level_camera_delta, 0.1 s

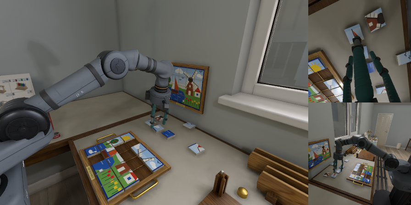R 9 390 700, -11 98 19, 51 -11 85, 70. Base. Camera 431, 0 37 93, 100 1 0

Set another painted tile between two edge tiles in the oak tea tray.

R501512499500501500500 B500500500
